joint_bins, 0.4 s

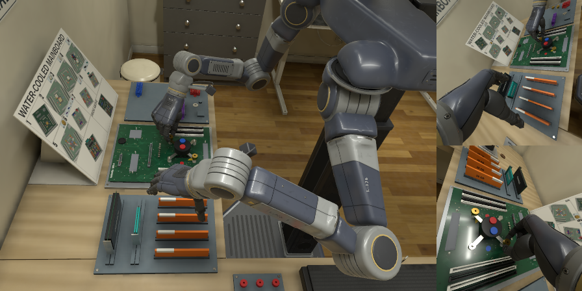R joints 30 22 -53 96 37 -77 -31, 451 -38 45, 0 0 -100, 52 85 0, 5, tips 14 33 124, 16 60 125, 7 45 63, -10 42 56, -22 42 51. L joints 86 62 -73 108 86 -81 -30, 412 309 192, 0 0 -100, -71 70 0, 96, tips 15 12 123, 21 -106 124, 4 -106 125, -13 -107 122, -28 -104 102. Torso joints 608. Base. Camera 424 746 825, -12 -69 -72, -99 6 10

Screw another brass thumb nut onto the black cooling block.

112 104 130 148 47 137 227 0 128 128 128 128 128 128 128 128 128 128 128 128 128 128 128 128 128 128 128 128 128 128 255 128 128 128 128 128 128 128 128 128 128 128 128 128 128 128 128 128 128 128
